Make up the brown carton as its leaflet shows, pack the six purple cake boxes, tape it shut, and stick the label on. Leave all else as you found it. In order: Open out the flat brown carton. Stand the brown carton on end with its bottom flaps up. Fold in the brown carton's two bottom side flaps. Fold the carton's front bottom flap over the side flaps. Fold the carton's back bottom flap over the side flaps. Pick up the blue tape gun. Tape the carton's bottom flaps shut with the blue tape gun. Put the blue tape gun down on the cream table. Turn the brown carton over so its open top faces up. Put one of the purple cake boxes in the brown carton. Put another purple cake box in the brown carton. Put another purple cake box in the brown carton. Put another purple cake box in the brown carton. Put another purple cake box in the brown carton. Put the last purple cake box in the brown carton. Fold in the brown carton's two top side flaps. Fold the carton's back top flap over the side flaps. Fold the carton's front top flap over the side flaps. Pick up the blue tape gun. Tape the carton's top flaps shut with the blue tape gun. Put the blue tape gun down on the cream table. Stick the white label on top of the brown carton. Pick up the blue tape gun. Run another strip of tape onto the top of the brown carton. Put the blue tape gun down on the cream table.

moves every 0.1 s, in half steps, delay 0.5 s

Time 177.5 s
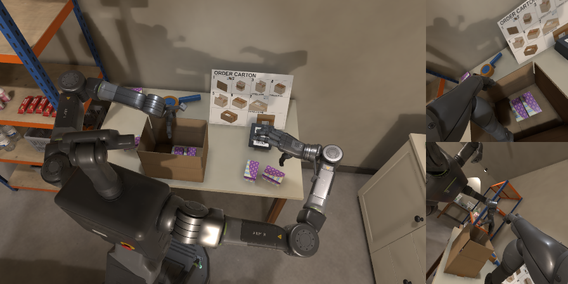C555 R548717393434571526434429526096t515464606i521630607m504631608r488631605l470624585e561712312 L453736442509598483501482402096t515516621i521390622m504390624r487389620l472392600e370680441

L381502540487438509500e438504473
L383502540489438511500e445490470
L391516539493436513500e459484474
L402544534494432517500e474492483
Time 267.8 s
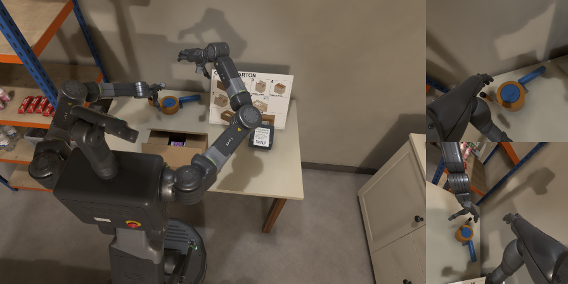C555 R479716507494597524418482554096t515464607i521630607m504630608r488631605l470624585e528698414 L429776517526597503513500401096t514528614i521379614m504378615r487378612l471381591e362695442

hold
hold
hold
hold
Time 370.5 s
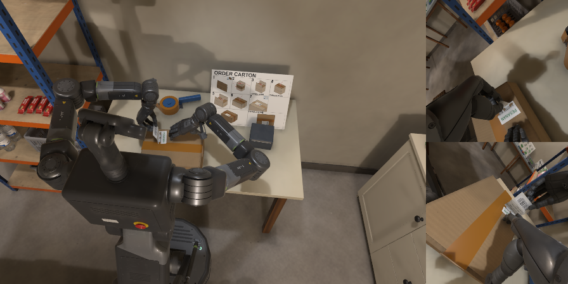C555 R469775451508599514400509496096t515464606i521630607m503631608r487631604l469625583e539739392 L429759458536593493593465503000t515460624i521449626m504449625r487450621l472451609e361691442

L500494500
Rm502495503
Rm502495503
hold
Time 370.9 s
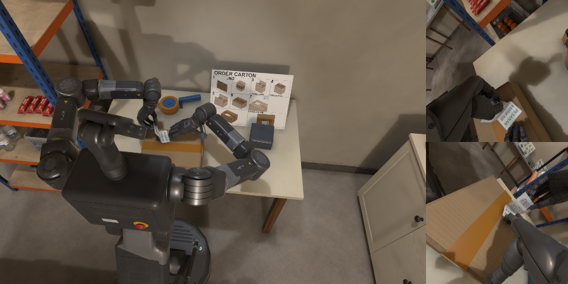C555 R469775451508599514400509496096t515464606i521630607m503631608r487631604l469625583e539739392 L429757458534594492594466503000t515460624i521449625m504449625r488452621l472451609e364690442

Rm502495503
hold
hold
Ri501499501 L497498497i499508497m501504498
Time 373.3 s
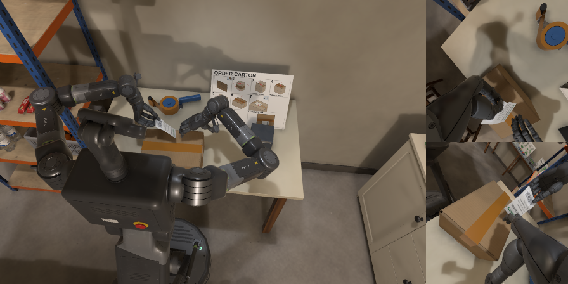C555 R485764448510599507401510495096t515464606i521629607m504630608r487631604l469625583e547731389 L435749457581557487557418498000t515459624i521449626m504449625r488452621l472451609e338699434

hold
hold
hold
hold
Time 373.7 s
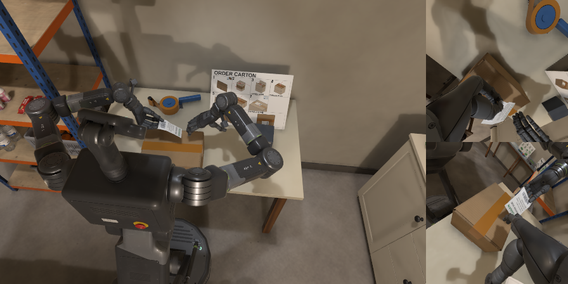C555 R493761447510599501401510495096t515464606i521629607m504630608r487631604l469625583e550727387 L439750457593533484533406497000t515459624i521449626m504449625r488452621l472451609e332708430

hold
hold
hold
R485500500504502501500 L506506498513502501500
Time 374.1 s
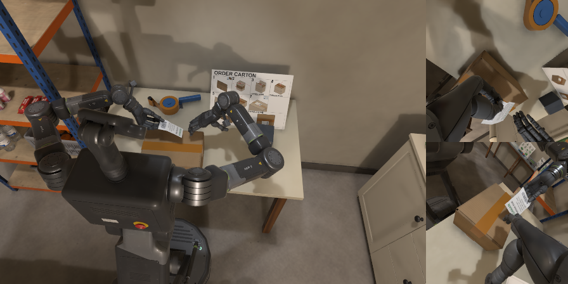C555 R494760447510599501401510495096t515464606i521629607m504630608r487631604l469625583e550727387 L439750457594531483531405497000t515459624i521449626m504449625r488452621l472451609e331709429

R473504501511502501500 L512514499524504504500
R467506501513504501500 L515520496531506506500
R469508502513504501500 L514518496531506506500e510492508
R471508502511502501500 L514518496529506507500
R475508501510502499500 L510514499524504504500
R480510501508502500500 L504516499513502503500
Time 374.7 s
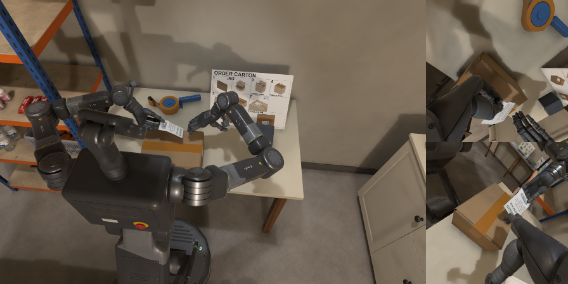C555 R491761448510599504401510496096t515464606i521629607m504630608r487631604l469625583e550728387 L440752457593534485532406489000t515459624i521449626m504449625r488452621l472451609e332709430

R484514500 L498518499
R487516499 L495518497
R489514499 L493516498
R493506498502500499500 L496510499
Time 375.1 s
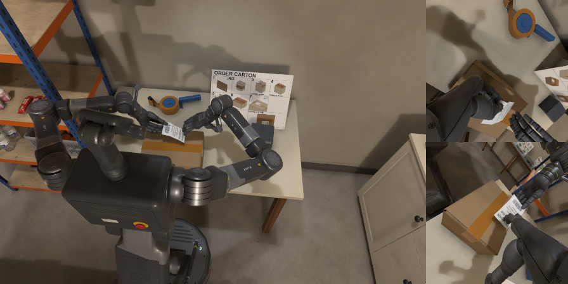C555 R485763449510599512401510499096t515464606i521629607m504630608r487631604l469625583e549730387 L443756457591540488535412469000t515459624i521449626m504449625r488452621l472451609e334708431

hold
R499498498
hold
R498500499
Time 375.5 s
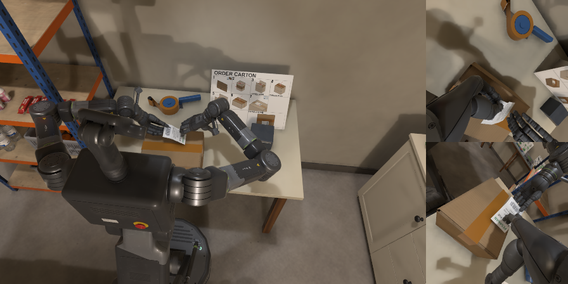C555 R483766449510599513401510500096t515464606i521629607m504630608r487631604l469625583e548732387 L442760457591541489536413467000t515459624i521449626m504449625r488452621l472451609e334710431

R495506497 L499500498
R493512498 L500502500
R493516498 L500504500
R493516498 L499504498
R495516497 L499504498
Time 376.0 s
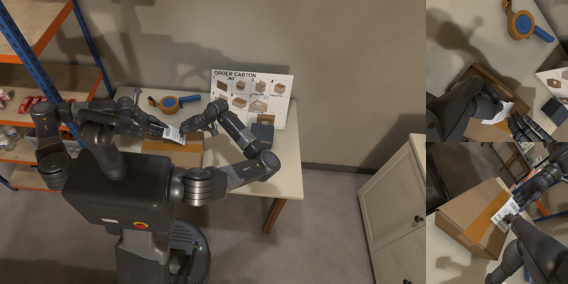C555 R482767449510598514401510500096t515464606i521629607m504630608r487631604l469625583e547732387 L442761457591541489536413467000t515459624i521449626m504449625r488452621l472451609e334710430

R497514497 L501504498
R498514499 L501504498
R498514499 L499504498
R498514499 L499504498
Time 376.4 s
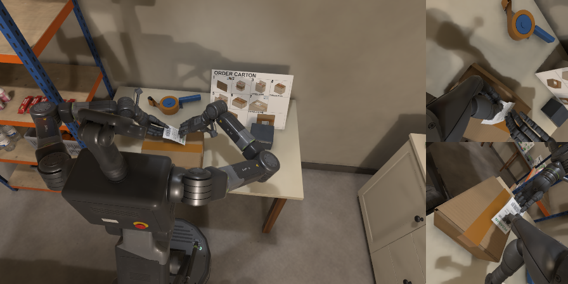C555 R481769449510599514401510500096t515464606i521629607m504630608r487631604l469625583e547733387 L442762457591541489536413467000t515459624i521449626m504449625r488452621l472451609e334711430

R498512499
R499508498 L499500498
Ri501500500
hold
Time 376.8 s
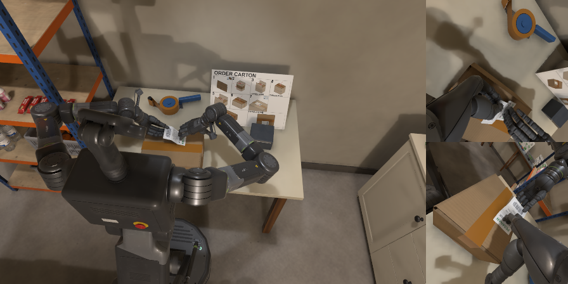C555 R481773449510598514401510500096t515464606i521629607m504630608r487631604l469625583e546735386 L443763457591541489536413467000t515459624i521449626m504449625r488452621l472451609e334711431

hold
Lt500493498i500504499m500502499
Rm500499502 Lt500499500i500501500m500501500
Lt500501500i500499500m500499500r500499500l500499500
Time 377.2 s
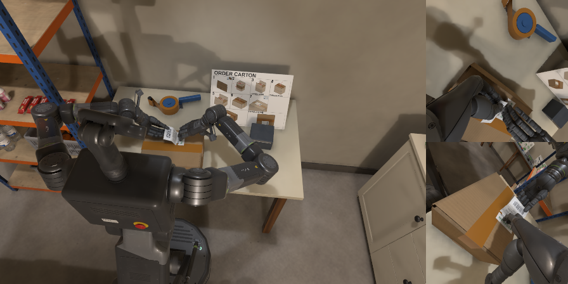C555 R480775449509599514400509500096t515464606i520630607m504631607r487631604l469625583e546736385 L443764457590541489536413467000t515459624i521448626m504449625r488452621l472451609e334712431

Lt500501500i500498500m500498500r500498500l500498500
Lt500502500i500494501m500497500r500497500l500497500
Lt500502499i500494500m500497499r500496500l500496500
Lt500508499i500486500m500491500r500489500l500490500
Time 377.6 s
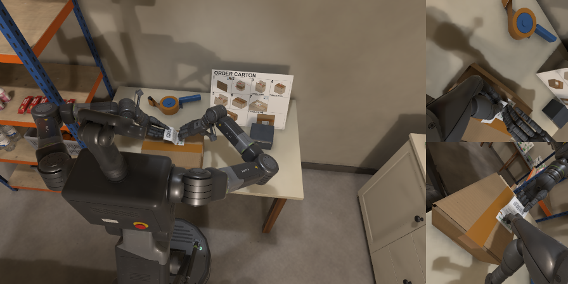C555 R480775449509599514400509500096t515464606i521630607m504631607r487631604l469625583e546736385 L443764457591541489536413467000t515460624i521448626m504449625r488452621l472451609e334712431

Rm500498502 Lt500508500i500484497m500490500l500487500
Li500485497r500490501l500490500
Li500489497r500494501l500492500
Ri500499500 Li500494499l500496500
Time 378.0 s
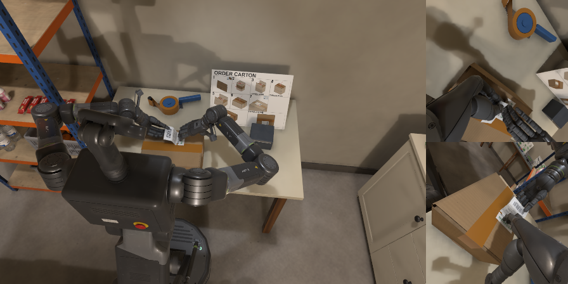C555 R480775449508599515400509500096t515464606i521630607m504631608r487631604l469625583e546736385 L443764457591541489536413467000t515462625i521448626m504446625r488450621l472449609e334712431

Li501498501
Li501501502r500499500
Li501503502
Rm501497501 Li500504501
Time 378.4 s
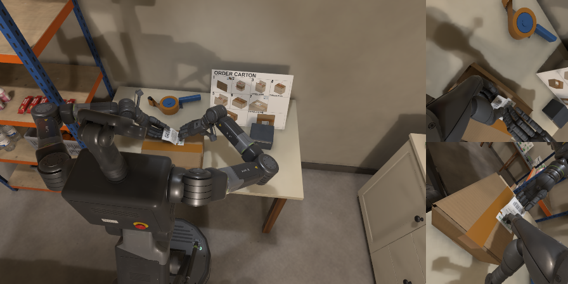C555 R480775449508599515400509500096t515464606i521630607m504631608r487631604l469625583e546736385 L443764457591541489536413467021t515470624i521432623m504436625r488438621l472436609e334712431

Li500505501
Rm501497502 Li500504501
Li500503501
Ri500501500 Li500503500
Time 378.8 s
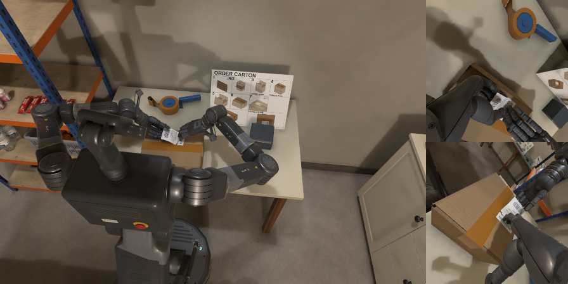C555 R480775449508599515400509500096t515464606i521629607m503631608r487631604l469625583e546736385 L443764457591541489536413467024t515471624i521429624m504435625r488436621l472433609e334712431

Rm501497502
hold
Rm502496502
Ri500499501m502496503 Li499500500
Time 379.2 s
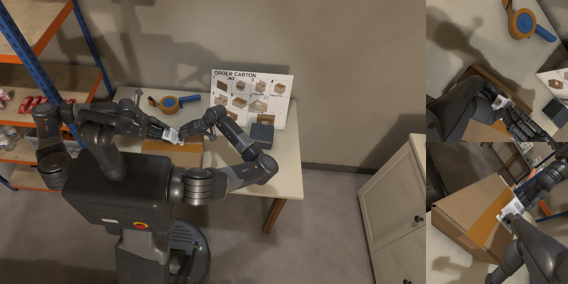C555 R480775449509599514400509500096t515464606i521629607m504631607r487631604l469625583e546736385 L443764457591541489536413467021t515471624i521434625m504435625r488435621l472433609e334712431

L493498498
L481496499
L469492500
L463492500
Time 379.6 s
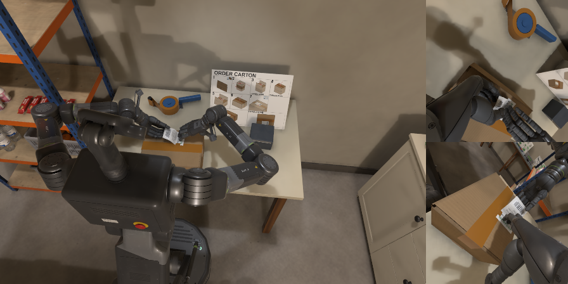C555 R480775449509599514400509500096t515464606i521630607m504631608r487631604l469625583e546736385 L443764457591541489536413467020t515471624i521437625m504435625r488435621l472433609e334712431

L454494498498498499500i500499500
Rm502496502 L438500494489498497500
L422506488479496493500
L413510484475496492500
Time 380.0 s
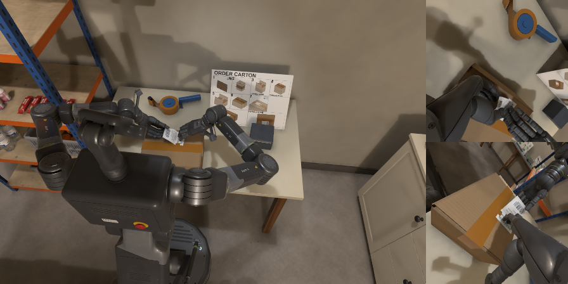C555 R480775449508599515400509500096t515464606i521630607m504631608r487631604l469625583e546736385 L441764457591541489536413467020t515471624i520436625m504435625r488435621l472433609e333712430

Ri499499500 L408514483473494491500
Rm502496502 L408516483473494491500
Ri499500500 L425526483477496492500
L453544486484498494500
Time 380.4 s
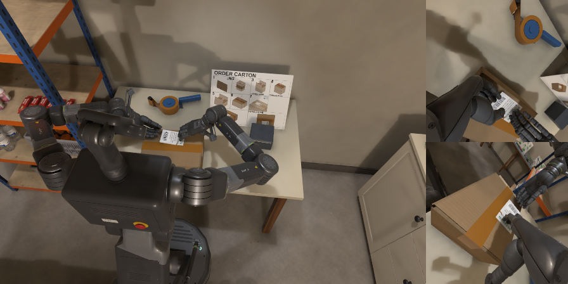C555 R480775449508599515400508500096t515464606i521630607m504631608r487631604l469625583e546736385 L429763457591539488535410473020t515471624i520436625m504435625r488435621l472433609e322711422

L478560489491498496500e498514492
L498564492
Ri501500500 L512554492
Rm502496503 L521538494
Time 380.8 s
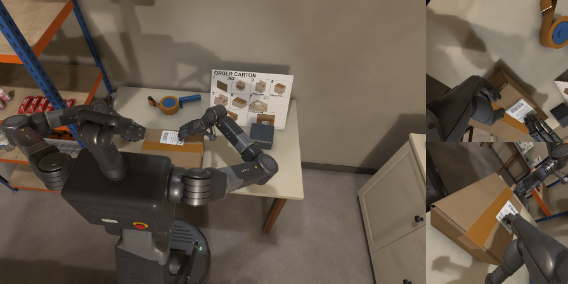C555 R480775449509599515400509500096t515464606i521629607m504630608r487631604l469625583e546736385 L412766454594531486530405490020t515471624i520435625m504435625r488435621l472433609e313711413

L520520497
L512506499501500502500
Rm501496503
R503504497499500496500
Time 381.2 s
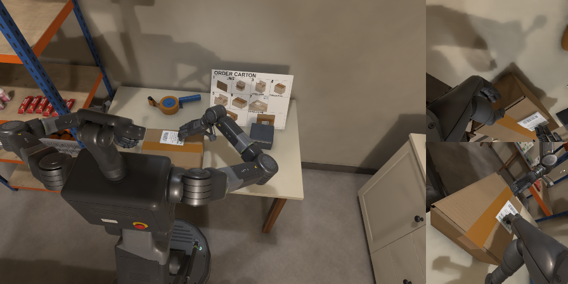C555 R480775449509599514400509500096t515464606i520630607m504630608r487631604l469625583e546736385 L406779451595527485527404498020t515471624i520435625m504435625r488435621l472433609e312715410

hold
hold
hold
Rm501496502 L502496499
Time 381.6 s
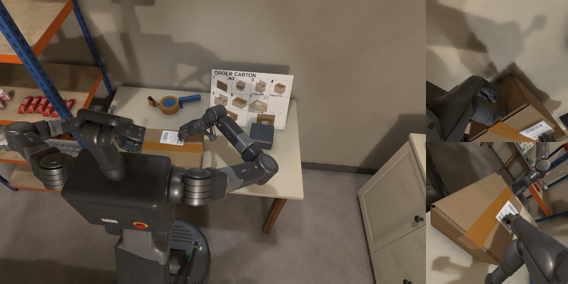C555 R480775449509599515400509500096t515464606i521630607m504630608r487631604l469625583e546736385 L409783451595528485528404498020t515471624i520435625m504435625r488435621l472433609e314717411

hold
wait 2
R491504498
R479504499
R471504500
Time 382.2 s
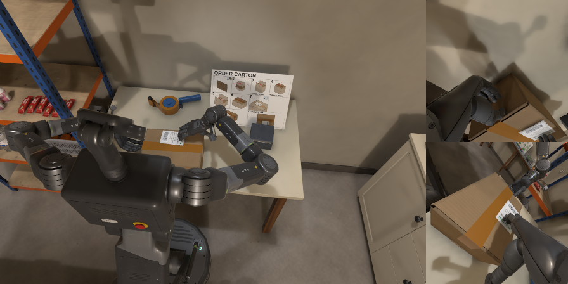C555 R480775449509599514400509500096t515464606i521630607m504630608r487631604l469625583e546736385 L410783451595528485528404498020t515471624i520435625m504435625r488435621l472433609e314717411

R469504500m501501501
R469504502
R473504501m500502501
R484506500m500504500
hold
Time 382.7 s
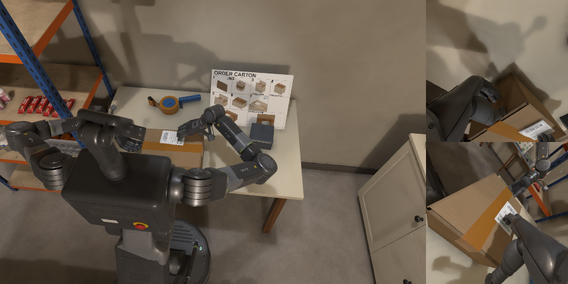C555 R477775449508599514400508500096t515464606i521630607m505627609r487631604l469625583e545736386 L410782451595528485528404498020t515470624i520435625m504435625r488435621l472433609e314717411

Rm500504500 Lt499501500
hold
R497504497
R487504497
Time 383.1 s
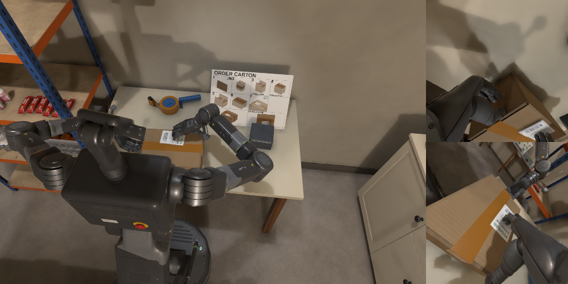C555 R472775450508599514400508500096t515464606i521630607m505627609r487631604l469625583e542738389 L410782451595528485528404498020t515470624i520435625m504435625r488435621l472433609e314717411

R477504500
R471504502m500499500
R469504502
R469504502
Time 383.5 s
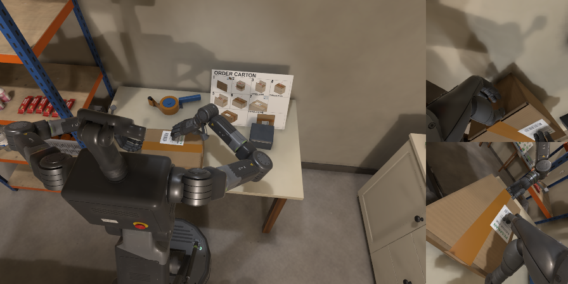C555 R471775450508599514400508500096t515464606i521630607m504632608r487631604l469625583e542738390 L410783451595528485528404498020t515471624i520435625m504435625r488435621l472433609e314717411

R469502502m500499501
R471502502 Lt501500500
R473502499
R483502498m500499501
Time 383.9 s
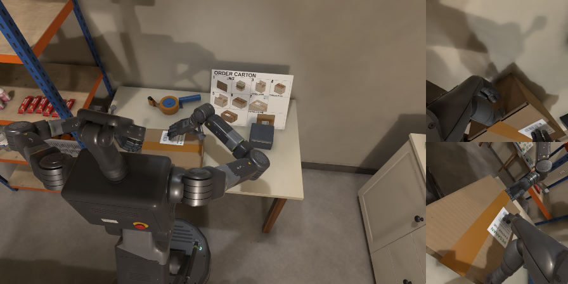C555 R467775451508599514400509500096t515464606i521630607m504632608r487631604l469625583e539739392 L410782451595528485528404498020t515471624i520435625m504435625r488435621l472433609e314717411

Rm500498501
hold
hold
R514504496
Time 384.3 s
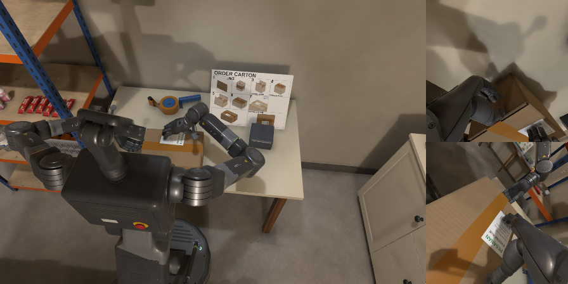C555 R460775451509599514400509500096t515464606i521630607m504631608r487631604l469625583e534740396 L410783451595528485528404498020t515471624i520435625m504435625r488435621l472433609e314717411

R528502497
R538502494m501498502
R540502493m501497502
R540502493
R540502495i499499500m501496502
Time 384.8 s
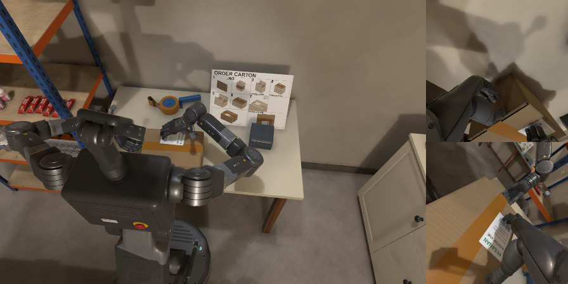C555 R459775451509599514400509500096t515464606i521630607m503631607r487631604l469625583e534740396 L410783451595528485528404498020t515471624i520435625m504435625r488435621l472433609e314717411

R540502495m501495503
R538502494i500499501
R538502494i500499501
R540502493m501495503
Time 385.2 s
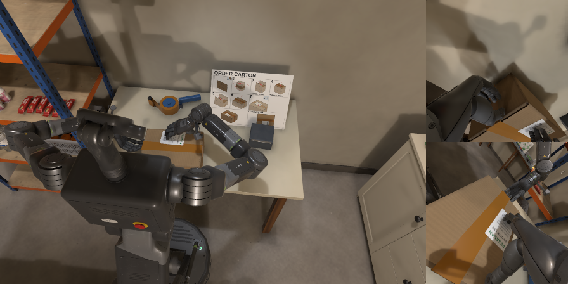C555 R466775451509599514400509500096t515464606i521631606m504632607r487631604l469625583e539739393 L410783451595528485528404498020t515471624i520435625m504435625r488435621l472433609e314717411

R540502495
R538502496i501499500m501494503
R526502497
R512504497i501499501m501494503
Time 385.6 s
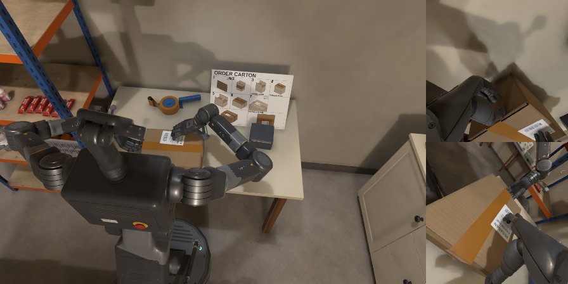C555 R473775450509599514400509500096t515464606i520630606m504632607r487631604l469625583e542738390 L410783451595528485528404498020t515471624i520435625m504435625r488435621l472433609e314717411

Ri500500501
hold
R503498497 L498498499
R507476496m501495504 L481494499
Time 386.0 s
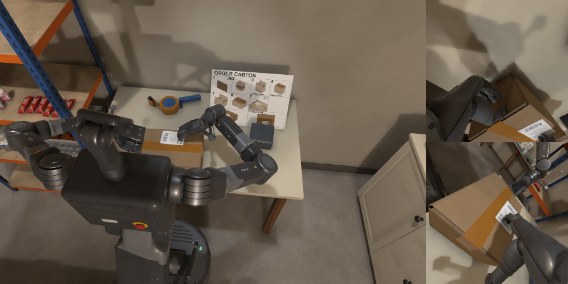C555 R480775449509599514400509500096t515464606i521629607m504631608r487631604l469625583e546736385 L410782451595528485528404498020t515471624i520435625m504435625r488435621l472433609e314717411

R511450495 L462486498
R526434482498498499500m500501499 L455462485
R544434465494498500500m499504497 L461440469
R563440450491498498500 L467426461
R571448441489496499500 L472424458
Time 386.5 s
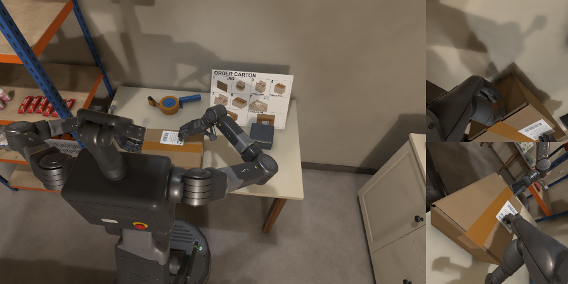C555 R480775449509599514400509500096t515464606i521630607m504630608r487631604l469625583e546736385 L409783451595528485528404498020t515471624i520435625m504435625r488435621l472433609e314717411

R577450440489496499500 L472422458
R577452440490496501500 L472424458
R575452440487496499500 L471424460
R572454445487496499500 L473430462
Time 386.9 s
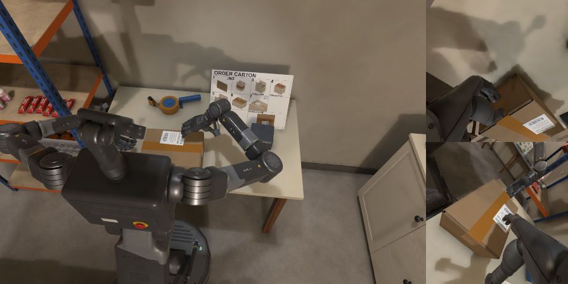C555 R487762445510599512400510499096t515464606i521629607m504629609r487631604l469625583e553728382 L400774448595528485528404498020t515471624i520435625m504435625r488435621l472433609e305710402

R544470465 L483454476
R517488487
hold
hold
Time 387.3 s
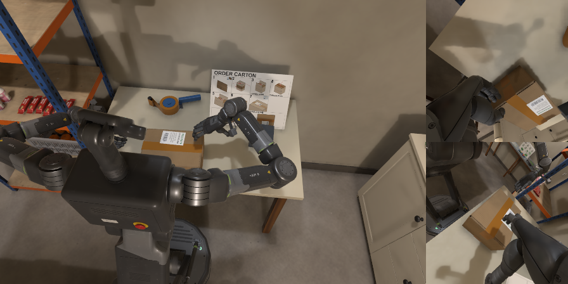C555 R501753433510599506401510496096t515464606i521629607m504630608r487631604l469625583e559721372 L395760440595528485528404498020t515471624i520435625m504435625r488435621l472433609e300704394

hold
hold
R502500499
hold
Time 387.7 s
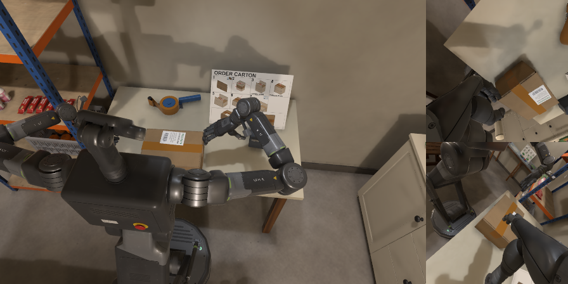C555 R511746425510600501401510493096t515464606i521629607m504630608r487631604l469625583e564714364 L391750434595528485528404498020t515471624i520435625m504435625r488435621l472433609e297700386

R502500501
hold
hold
hold
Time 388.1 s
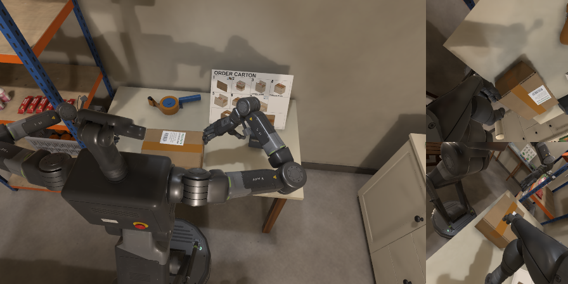C555 R511747426510599501401510493096t515464606i521629607m504630608r487631604l469625583e563715365 L391750435595528485528404498020t515471624i520435625m504435625r488435621l472433609e297700387

R487482537503510503500 L527502545521512507500t500506500i501494500m500494500r500494500l500494500
R475468575506518507500 L551506590541524514500t500512500i501489500m500489500r500489500l500488500e540518593
R469462598508522508500i500500499 L567508617550530517500t500516500i500484500m500484500r500488500l501487500e555516611
R470464597508522508500 L566508619551530519500t500518500i500483500m500483500r500486501l500483500
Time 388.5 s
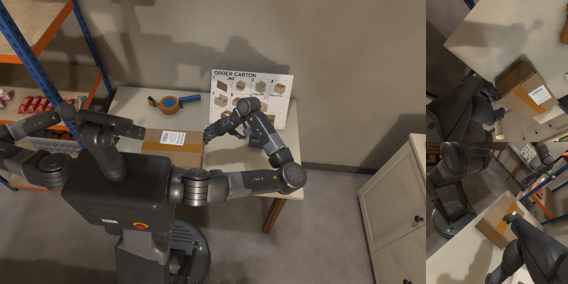C555 R511747426510599501401510493096t515464606i521629607m504630608r487631604l469625583e563715365 L391750435595528485528404498020t515471624i520435625m504435625r488435621l472433609e297700387

R469460593508522508500 L566506615553530519500t500518500i500483500m500483500r500483501l500483498
R470462587510522508500 L565506609552528517500t500518500i500483500m500483500r500482500l500485496
R467460586510522508500 L564504607549528522500t500517499i500483499m500482500r500480499l500489495
R468460587510522508500 L566504606549530526500t500517496i500483496m500482498r500483497l500487493
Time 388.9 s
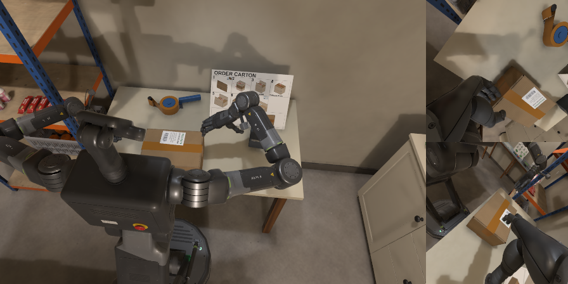C555 R507742438507600503400506504096t515464606i521629607m504630608r487631604l469625583e560718375 L399752449590539479533410472042t515481624i521425626m504425625r488425621l472422609e304703402

R470460589510522508500 L567504608546530531500t500516494i500484494m500483495r500481494l500485490e598488577
R470462589510524508500 L567508608542528534500t500516492i500484491m500484491r500487494l499483487
R468462589510524508500 L567508608543528536500t500514493i500487492m500488492r500487492
R470462587510522508500 L565514601541528537500t498508495r500492495
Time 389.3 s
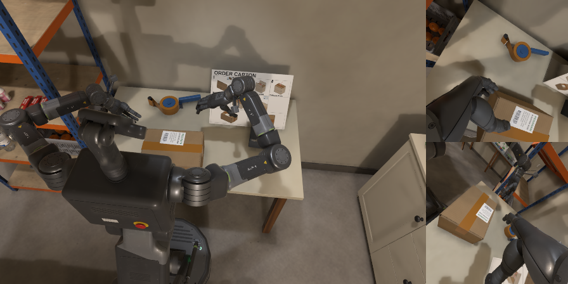C555 R500734458502600508402500520096t515464606i521629607m504630608r487631604l469625583e552718389 L413754473578559478533431435088t515504624i521402626m504402626r487403622l472403606e319706420

R468458588510522508500 L561526593542528538500t500504497l499495495
R468460588510522508500 L553542581541528537500r500498499l499496497
R468462588510522508500 L535570551534522532500m500499500
R469464583510522508500 L516586522526516528500
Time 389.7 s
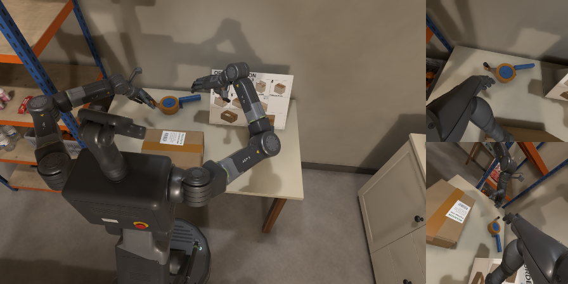C555 R494726478498599514407493536096t515464606i521629607m504630608r487631604l469625583e544715402 L426757496558580484528462412096t515524616i521382617m504382617r487383615l472387596e340704435

R479476551507514504500 L503560503515508517500l500499499
L498520499
R499496498
hold
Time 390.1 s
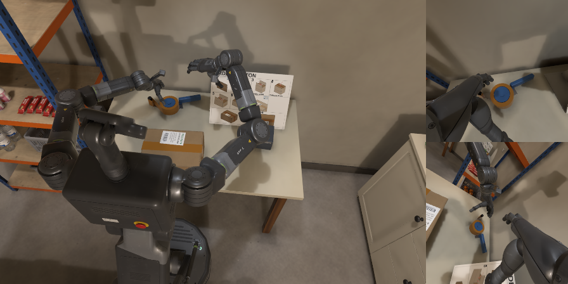C555 R488719495495598520413486548096t515464606i521629607m504630608r487631604l469625583e536711410 L435765512536593496516490402096t515528614i521378614m504379616r487378612l472383593e357704441

hold
hold
L498500499
L496500499
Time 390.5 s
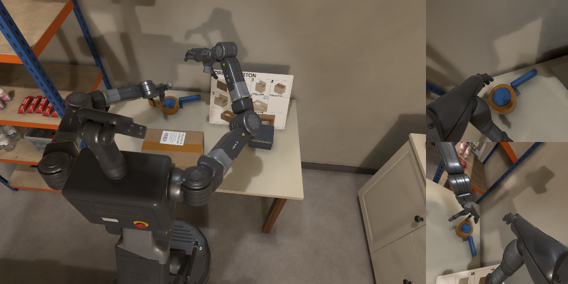C555 R485715504494597524418482554096t515464606i521629607m504630608r487631604l469625583e529707416 L436775514526596503512500401096t515528614i521378614m504378616r487378612l471382591e364709441

hold
hold
hold
B501500500
